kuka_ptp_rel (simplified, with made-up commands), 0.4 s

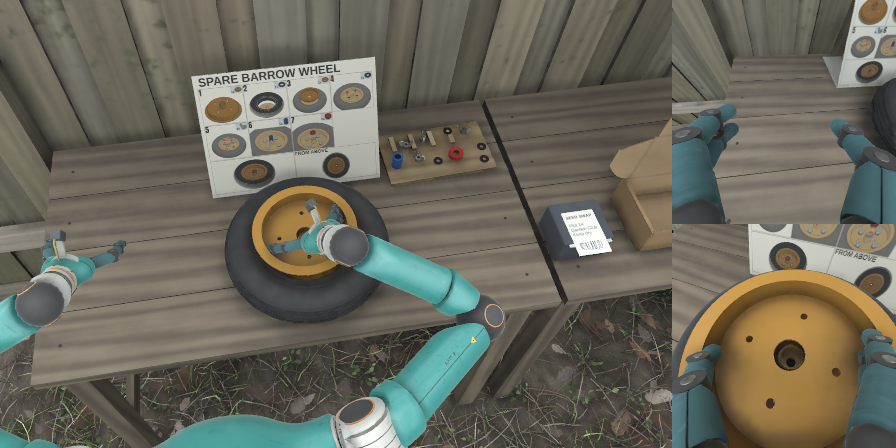R joints 75 75 -17 128 -111 81 -50, 554 -197 125, 65 29 -70, 40 -92 0, 126, tips 0 -78 142, 12 88 140, -12 89 139. L joints 87 87 -23 134 -115 83 -30, 543 229 199, 81 -11 -58, -14 -99 -1, 105, tips 0 62 145, 12 -60 147, -12 -60 147. Torso joints 346. Base. Camera -158 -126 1246, 54 -11 -84, -18 -98 1

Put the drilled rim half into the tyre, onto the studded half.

R: PTP_REL {A1 -1.43, A2 0.35, A3 0.73, A4 -0.05, A5 0.31, A6 -0.87, A7 0.32}
L: PTP_REL {A1 0.10, A2 -0.07, A3 -0.04, A4 0.02, A5 -0.02, A6 0.10, A7 0.03}
